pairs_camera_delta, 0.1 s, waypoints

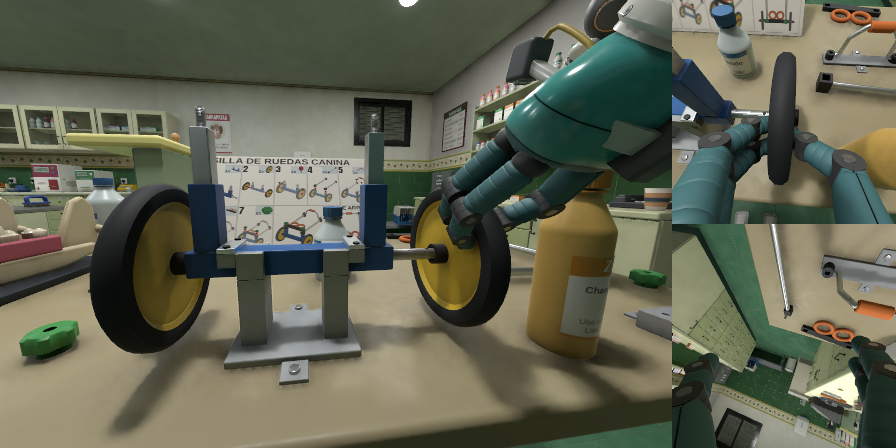R 391 -129 455, 18 57 80, -92 39 -7, 126, tips 0 -75 146, 12 74 147, -12 74 147. L 136 4 220, -14 58 80, 99 1 17, 2, tips 0 7 145, 12 -12 146, -12 -11 146. Base. Head -8 9. Camera 1075, 0 -99 -15

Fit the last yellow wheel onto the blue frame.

R: position x=+1 y=+0 z=+0 thumb thumb_x=+0 thumb_y=+0 thumb_z=+0 index index_x=+0 index_y=+0 index_z=+0 middle middle_x=+0 middle_y=+0 middle_z=+0 | L: position x=-2 y=+0 z=-2 rotation rx=+0.0 ry=+0.8 rz=-0.3 grip=-2 thumb thumb_x=+0 thumb_y=-27 thumb_z=-17 index index_x=+0 index_y=+24 index_z=-13 middle middle_x=+0 middle_y=+24 middle_z=-12 | base forward=+0 left=+0 turn_left=+0.0
